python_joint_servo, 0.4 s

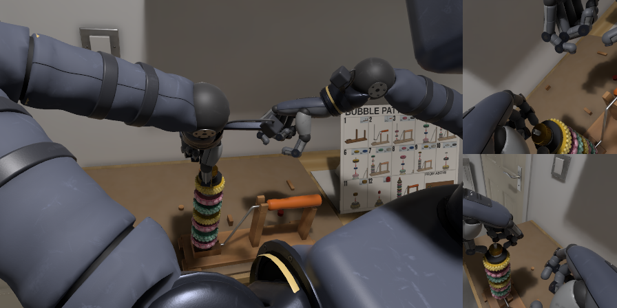R joints 79 49 -68 123 82 -62 54, 443 -40 286, -22 39 -89, 87 50 0, 18, tips 17 23 107, 17 70 108, 6 43 74, -10 41 65, -21 39 60. L joints 126 41 -121 133 67 -57 82, 443 94 248, 0 0 -100, -95 32 0, 18, tips 16 -24 106, 17 -70 108, 6 -44 74, -10 -40 66, -22 -40 59. Torso joints 705. Base. Camera -45 266 670, 74 -33 -58, -33 -94 11
right.servo_j([1.384, 0.852, -1.185, 2.155, 1.426, -1.082, 0.941])
right.gripper.move(0.018)
right.move_thumb(0.017, 0.023, 0.107)
right.move_index(0.017, 0.070, 0.108)
right.move_middle(0.006, 0.043, 0.074)
right.move_ring(-0.010, 0.041, 0.065)
right.move_little(-0.021, 0.039, 0.060)
left.servo_j([2.201, 0.707, -2.107, 2.316, 1.175, -0.992, 1.429])
left.gripper.move(0.018)
left.move_thumb(0.016, -0.024, 0.106)
left.move_index(0.017, -0.070, 0.108)
left.move_middle(0.006, -0.044, 0.074)
left.move_ring(-0.010, -0.040, 0.066)
left.move_little(-0.022, -0.040, 0.059)
torso.move(0.705)
base.move(0.000, 0.000, 0.000)

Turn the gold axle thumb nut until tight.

right.servo_j([1.381, 0.851, -1.187, 2.155, 1.421, -1.080, 0.942])
left.servo_j([2.192, 0.383, -2.047, 2.201, 1.413, -1.478, 2.274])
left.move_index(0.016, -0.070, 0.108)
left.move_little(-0.021, -0.040, 0.059)
torso.move(0.706)
